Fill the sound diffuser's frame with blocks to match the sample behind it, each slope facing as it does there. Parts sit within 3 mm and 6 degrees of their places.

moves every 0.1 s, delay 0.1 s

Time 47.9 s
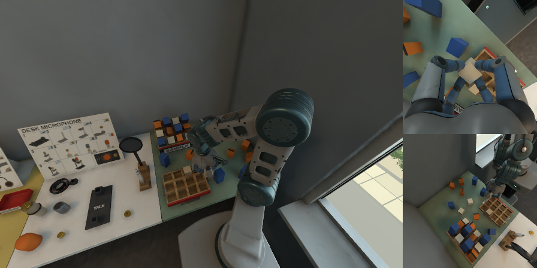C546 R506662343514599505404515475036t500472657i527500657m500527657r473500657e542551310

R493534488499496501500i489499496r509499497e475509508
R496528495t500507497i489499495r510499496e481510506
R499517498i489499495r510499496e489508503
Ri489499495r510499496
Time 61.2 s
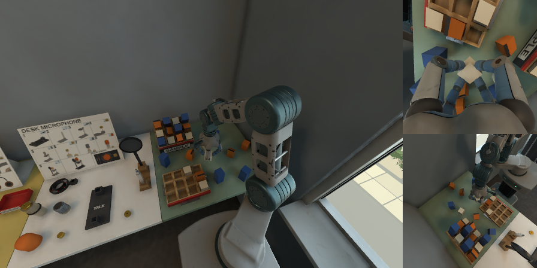C546 R507662368500600501508499600035t500473657i527500656m500527657r473500656e541554320

R460499447499484500500
R460501447499484500500t500505498i492499497m500491496r508499497
R461506449499485500500t500506498i490499497m500490496r510499497
R463512452499487500500t500505498i492499497m500491496r508499497
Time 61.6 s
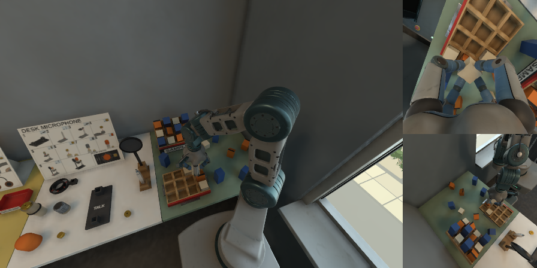C546 R490661346500600501485499599036t500473657i527500656m500527657r473500656e537552314

R470520461499489500500t500504499i494499498m500493497r507499498
R479527472499492501500i492499497m500491497r508499497
R488528484499495501500t500506498i491499496m500490496r509499496e475508503
R495524493i490499496r510499496e482510503
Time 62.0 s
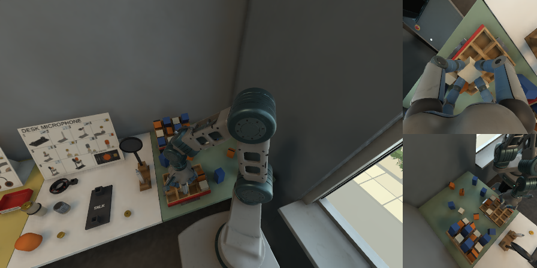C546 R477669329500600501469499595036t500472657i527500657m500527657r473500657e525553314

R499516499i490499496r510499496
R500507501i491499496r510499496
R500502501t500505498i492499497m500491497r508499497
Rt500504499i494499498m500493498r506499498
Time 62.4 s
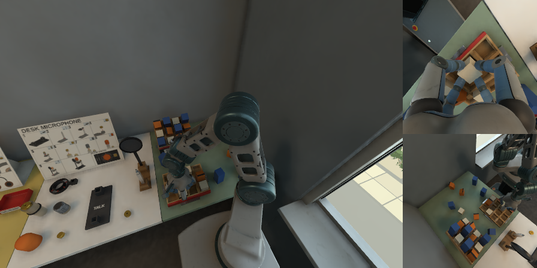C546 R475677327500600500467500595036t500473657i527500657m500527657r473500657e520556315

Ri494499498r506499498
Ri494499498m500493497r506499498
R501505500i494499498r506499498
R501510500i494499498r506499497
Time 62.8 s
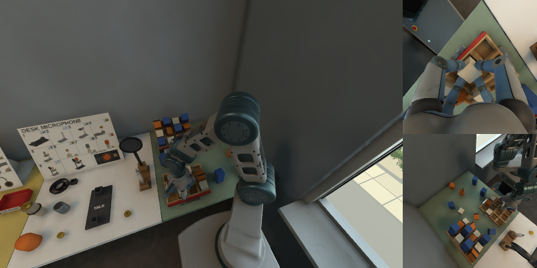C546 R475677327500600500468500595036t500472657i527500657m500527657r472500657e519556315

R501513500i494499497r506499497
R500512500i494499497r506499497
R500509500i494499498r506499498
R500506500t500503498i495499498m500495498r505499498
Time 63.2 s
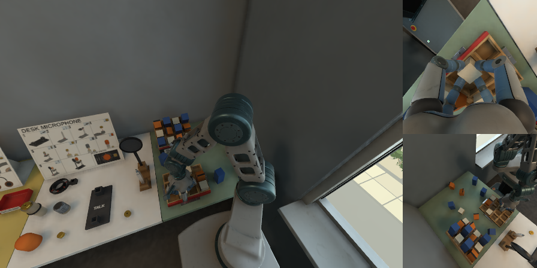C546 R476682327500600500468500595036t500472657i528500656m500527657r472500656e515558316

Rt500501500i498500500m500498500r502500500
R500501500t500499500i501500500m500501500r499500500
Rt500497500i503500500m500503500r497500500
hold
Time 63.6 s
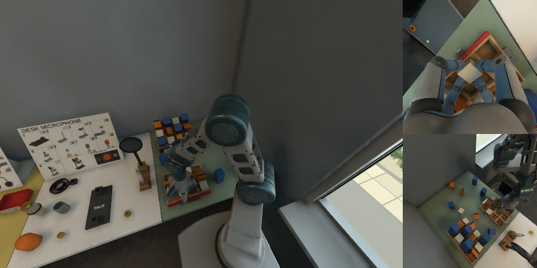C546 R476683327500600500468500595038t500472657i528500657m500528657r472500657e515558316

Rt500498500
Rt500498500i501500500m500502500
Ri501500500r499500500
R500495500t500495501i506500501m500506501r495500501
R500485501
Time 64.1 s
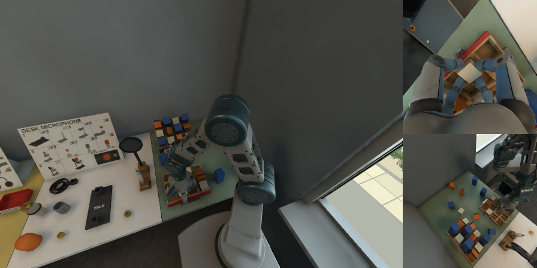C546 R476683327500600500468500595046t500467657i532500657m500532657r468500657e515558316

R502474504t500496500m500504500
R505467510500501500500r497500500
R511466521500502499500
R517471534500504499500
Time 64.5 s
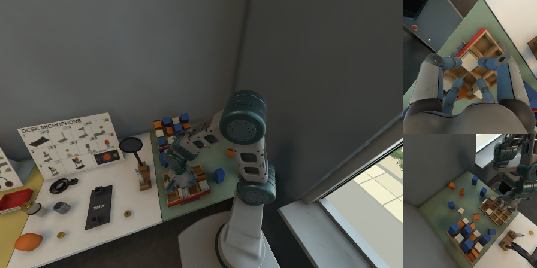C546 R477672330499600500468500595053t500464657i536500658m500536657r464500657e523555315

R523479546500507500500
R527488554500509500500
R529494557500509499500
R529498558500510499500
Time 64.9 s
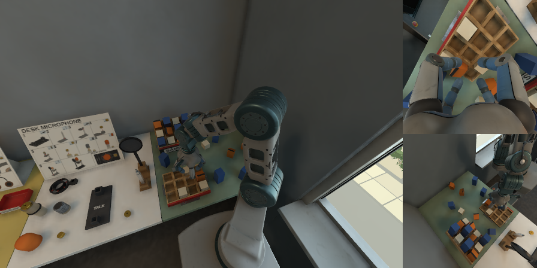C546 R488664353500600500480500598054t500464657i536500658m500536657r463500657e533554318

R529499558501511500500
R530499558501512500500
R530499557501512499500
R529499557501512499500
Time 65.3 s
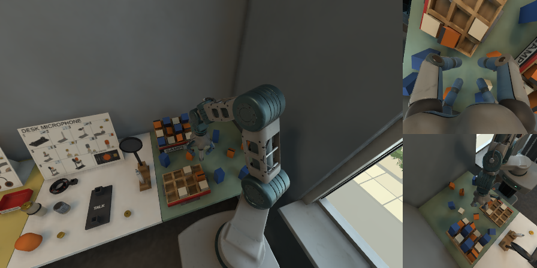C546 R499663374500600499494501600054t500464657i536500658m500536657r463500657e534556326

R529499558501512500500
R529498558501511500500
R528499557501510500500e506520532
R527500555501509500500
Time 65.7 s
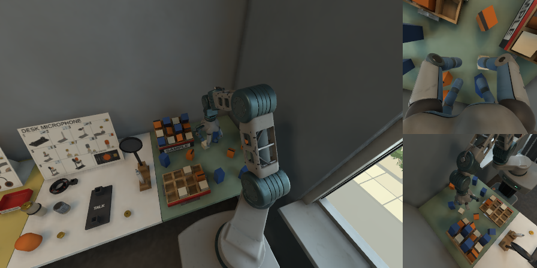C546 R512663399500600499511501599054t500464657i536500658m500536657r463500657e535562339

R526502550501508500500
R521504543501506500500
R514507531501504499500
R509510519
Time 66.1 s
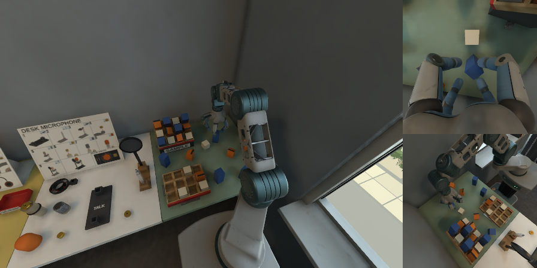C546 R523664420500600499522501598054t500464657i536500658m500536657r463500657e537573354

R504509509
R501505503
hold
R499500500
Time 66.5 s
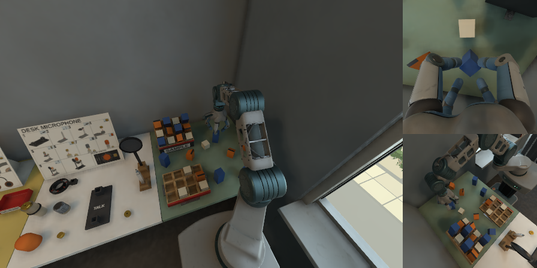C546 R524667422501600500522500598054t500464657i536500658m500536657r463500657e537575357

hold
R499501500
R499507500
R499514500500501501500t500505500i494500500m500495500r505500500
R500515500t500511500i488500500m500489500r512500500
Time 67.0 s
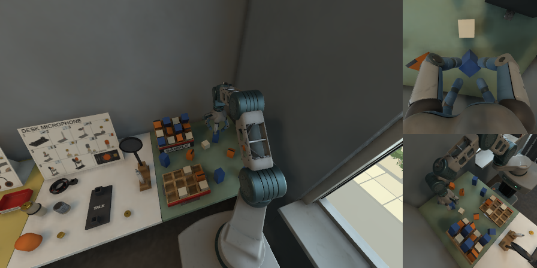C546 R524668422501600500522500598054t500464657i536500658m500536657r463500657e537575357

R500512500t500511500i489500500m500489500
R500507499t500502499i495500498m500495498r505500498
Rt500504498i491500496m500491497r509500497
R500502500t500507497i487500495m500488495r512500495
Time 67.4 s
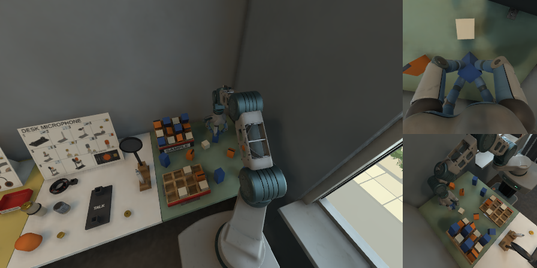C546 R523673422500600500523500597037t500472657i528500658m500528658r472500658e537577358

Ri488500496
Rt500506498
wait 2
R500490500
R499478498500499500500
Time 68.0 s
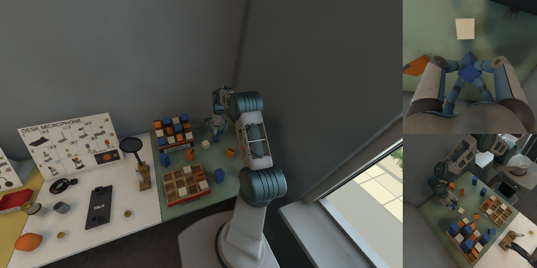C546 R523673422500600500523500597035t500473656i527500657m500527657r472500657e537577358

R496468492
R491465482500497500500
R484470468500494500500
R478479456500490500500
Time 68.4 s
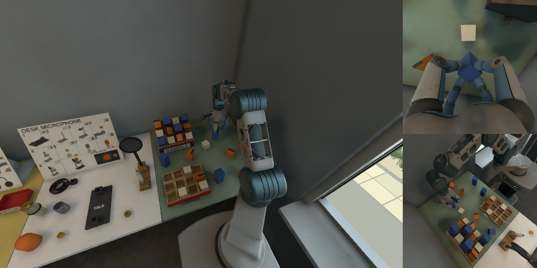C546 R521660417500600501519499598035t500473656i527500657m500527657r472500657e537568349

R473490447500486500500e501478463
R471498442499483500500
R470503440499481500500
R469504440499481500500
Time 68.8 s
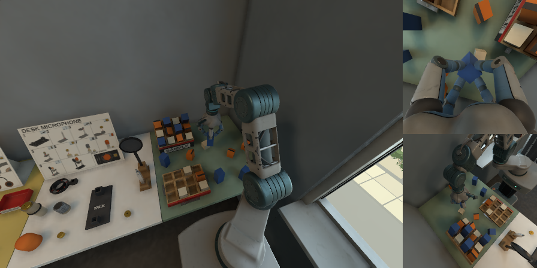C546 R509657395500600501498499600035t500473656i527500657m500527657r472500657e537559333

R471505442499482500500
R473506445499484500500
R477508453499488500500
R481510463499492500500
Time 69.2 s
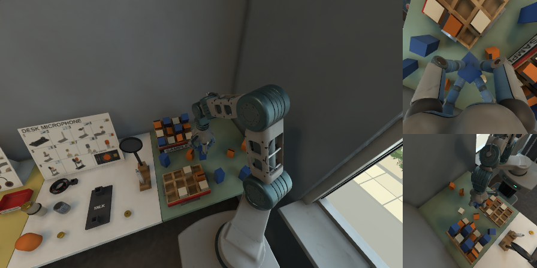C546 R497659371500600501474499596035t500473656i527500657m500527657r472500657e536555322

R488513478499496500500
R495514490499498500500
R499509497
R500503499
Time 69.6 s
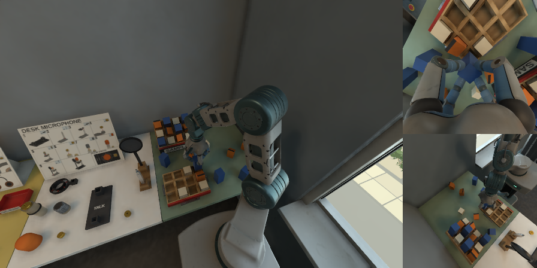C546 R493664363500600501468499595035t500473656i527500657m500527657r472500657e534555322

hold
hold
R499505501500500501500
R499510501
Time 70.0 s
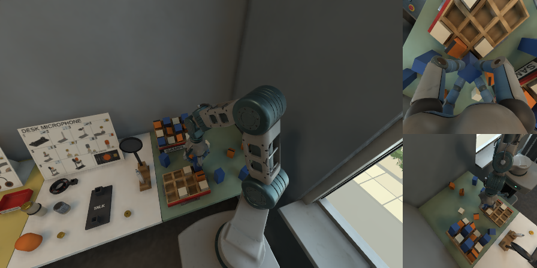C546 R493665363500600500468499595035t500473656i527500657m500527657r472500657e533555322

R499512500
R500511500
R500508500
R500506500t500504499i491500497m500492497r508500497
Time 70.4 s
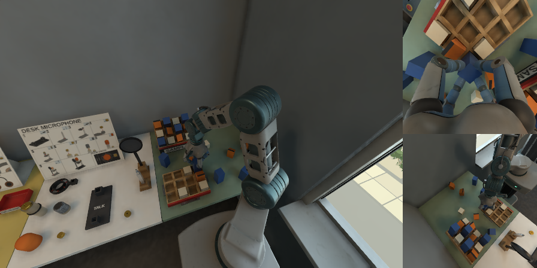C546 R493670363499600500468499595035t500473656i527500657m500527657r472500657e531556324

Rt500501500i497500499m500497499r503500499
R500502500t500499500i501500500m500501500r499500500
Rt500497500i503500500m500503500r497500500
hold
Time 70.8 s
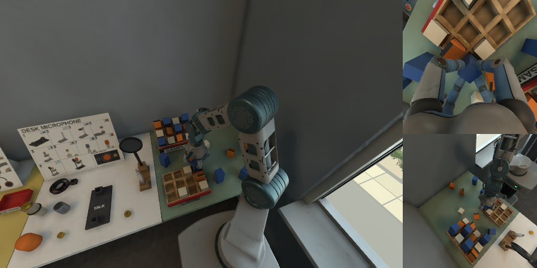C546 R493671363499600500468499595038t500472657i528500658m500529657r471500657e531557325

hold
Ri503500500m500501500r499500500
Rt500499500m500501500r499500500
R500494500t500494500i506500500m500506500r495500500
R500485500r495500500
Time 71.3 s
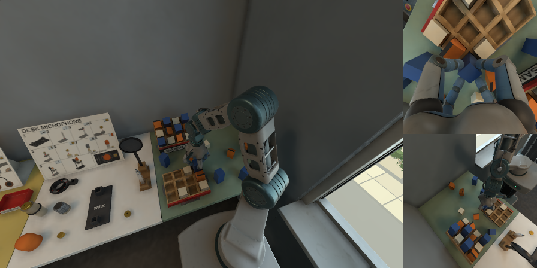C546 R493671363499600500468499595042t500469657i531500657m500531657r469500657e531557325

R501479505
R504479512
R507486525499498500500
R511496538499496500500
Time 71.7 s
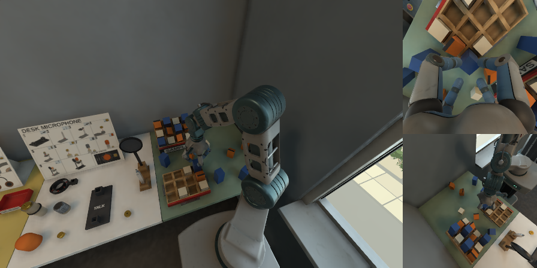C546 R493664365499600501468499595053t500464657i536500658m500536657r464500657e534555323

R514507548500493499500
R516515554500490499500e495521535
R516520555500489500500
R517522554501490500500
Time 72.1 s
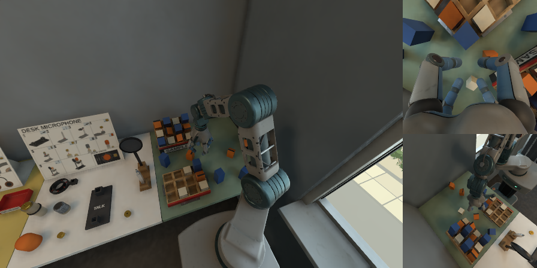C546 R499665384500600499459501591054t500464657i536500658m500536657r464500657e532560334

R514522548501491500500
R511520540501493500500
R508518529501496500500
R504517517502498500500
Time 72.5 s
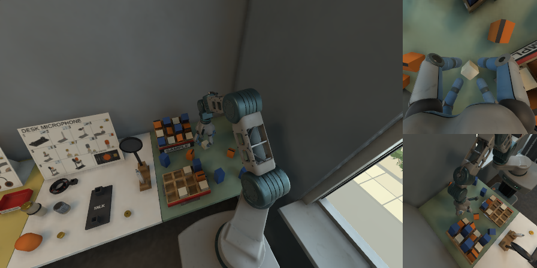C546 R505674404500600498447501585054t500464657i536500658m500536657r464500657e531571349

R501513508
hold
hold
hold
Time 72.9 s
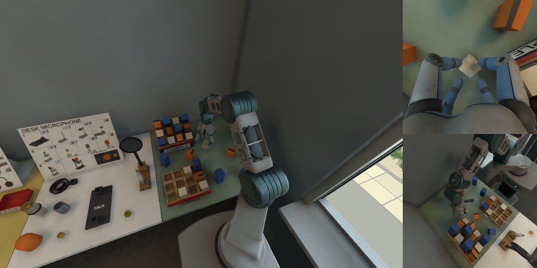C546 R506679409500600500446500584054t500464657i536500658m500536657r464500657e530575353

R500507499500499499500
R500514500t500505501i494500500m500495501r505500501
R500514500t500511501i488500500m500489501r511500501
R500510500t500511500i489500500m500489500r511500500
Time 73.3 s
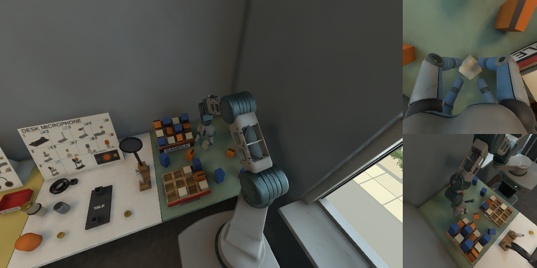C546 R506682409500600500445501584052t500464657i535500658m500536657r465500657e529576354

R500506499t500503498i494500498m500495498r506500498
R500504500t500505497i491500496m500491496r509500496
Rt500507496i487500494m500487494r513500494
Rt500507498m500488496
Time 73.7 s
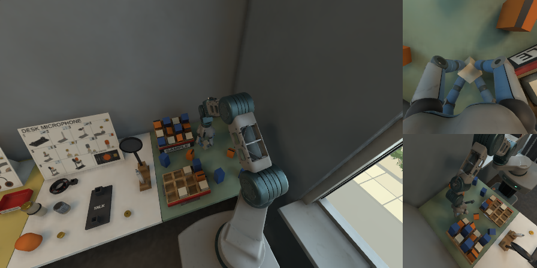C546 R506685409500600500445500584037t500472656i527500657m500528657r472500657e529577355

hold
hold
R500491500
R500479500
R499464499
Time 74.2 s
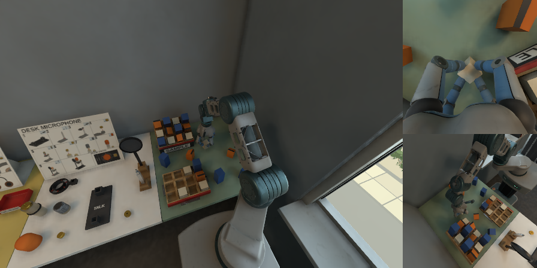C546 R506681409500600500445500584035t500473656i527500657m500528657r473500657e529575353

R498455498
R493454494500501500500
R486460488
R476472479500502500500
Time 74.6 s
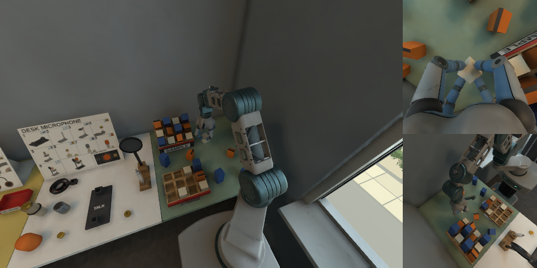C546 R503663406500600500446500584035t500473656i527500657m500528657r473500657e530567346

R467486472499503500500
R460498465499504500500e486494484
R456506459500505500500e483496484
R456510453500506500500
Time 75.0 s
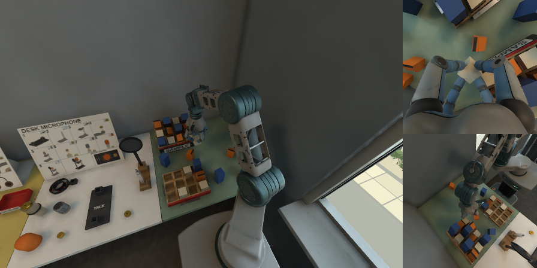C546 R490660394500600500450500587035t500473656i527500657m500528657r473500657e526564340

R458510450499506500500
R462511448499506500500
R466511446500506500500
R470510444500505500500
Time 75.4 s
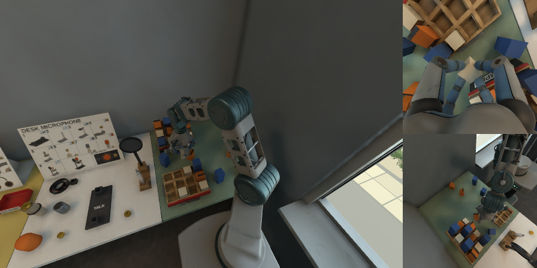C546 R471665370501600500459500591035t500473656i527500657m500528657r473500657e517561331

R474510443499505501500
R478510443499505501500
R482510445499504500500
R485512454499503500500
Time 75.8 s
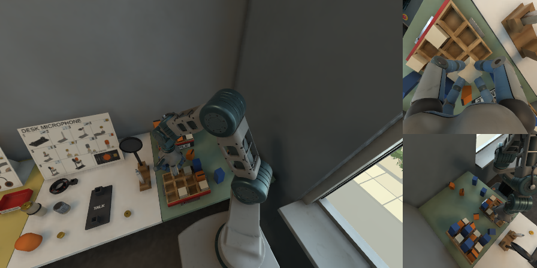C546 R461670346501600500466500594035t500473656i527500657m500528657r473500657e511559322

R488514465
R494515479
R497514490500500500500
R499509497
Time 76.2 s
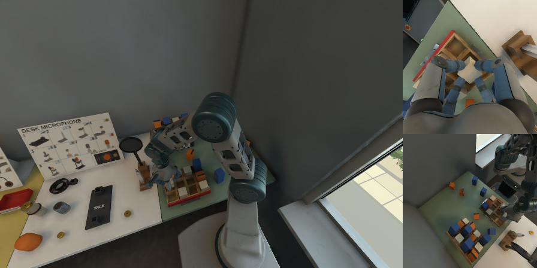C546 R458675336500600500467500594035t500473656i527500657m500528657r473500657e507559320

hold
hold
hold
hold
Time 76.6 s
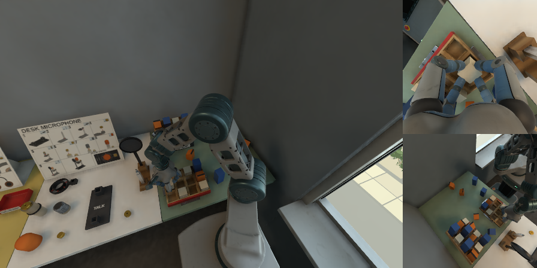C546 R458677336500600500467500594035t500473656i527500657m500528657r473500657e506560320

R500505501500501501500e502506501
R500510501e498508502
R501513501e493506503
R499512500
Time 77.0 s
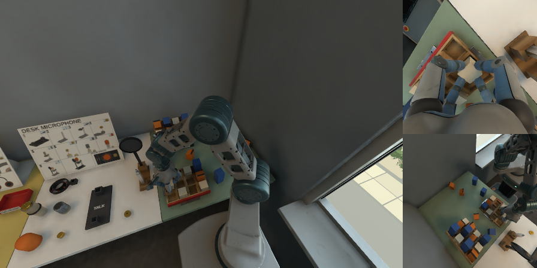C546 R458680336500600500468500595035t500473656i527500657m500528657r473500657e504562321

R500509500
R501506500t500504499i491500497m500491497r509500497
Rt500501500i497500499m500497499r503500499
R500502500t500499500i501500500m500501500r499500500
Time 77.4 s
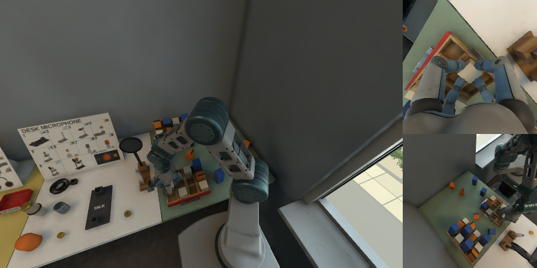C546 R458683336500600500468500595036t500473657i527500657m500528657r472500657e503563321

Rt500497500i503500500m500503500r497500500
Rm500503500
hold
Rt500499500i502500500r498500500
Rt500498500i502500500m500501500
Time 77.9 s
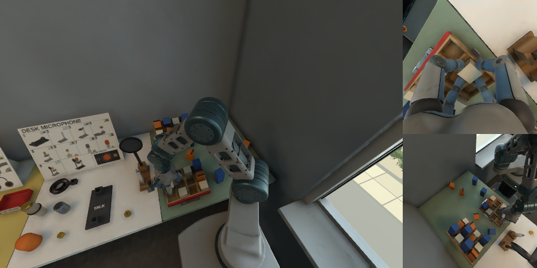C546 R458683336500600500468500595042t500470657i530500657m500531657r469500657e503563321

R500495500t500494500i506500500m500505500r495500500
R500486500r495500500
R503480506500501500500
R507478515500503500500
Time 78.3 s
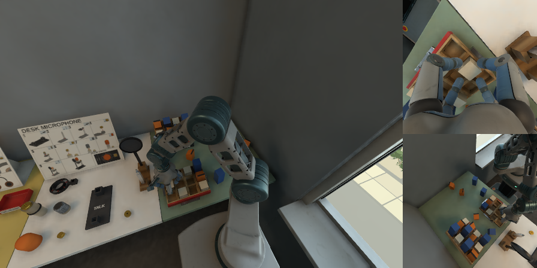C546 R458679337499600500468500595052t500464657i535500657m500535657r464500657e506561321

R513478528500508500500
R519478539500513500500
R523479547500518499500
R525480551500522499500
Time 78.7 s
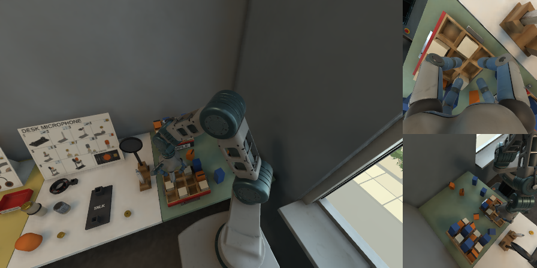C546 R464670349499600500482500598053t500464657i536500657m500536657r464500657e513559323

R525482552500523500500
R525484553501523500500
R524490550501521499500
R521497545500518499500
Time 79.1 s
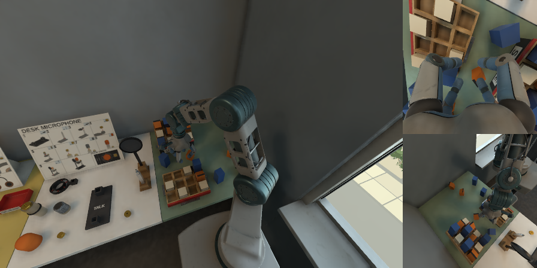C546 R476663374500600500518500598053t500464657i536500657m500536657r464500657e520559331

R518507537500514500500
R513516527501510500500
R508521516501506500500
R503520508
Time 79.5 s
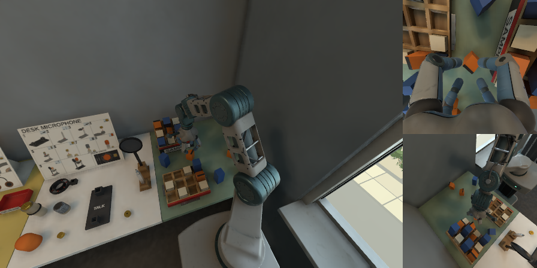C546 R482668386500600500534500594053t500464657i536500657m500536657r464500657e520564339

R501514502
R500507500
hold
hold
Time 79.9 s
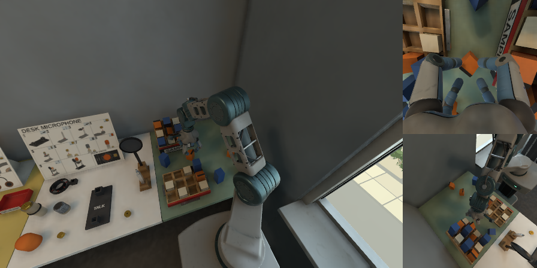C546 R482672386500600500534500594053t500464657i536500657m500536657r464500657e519565340

hold
R501510500500501500500e500507503
R501519500t500505500i495500500m500494500r506500500
R501521500t500511500i489500500m500488500r512500500
R500516500i489500500m500489500
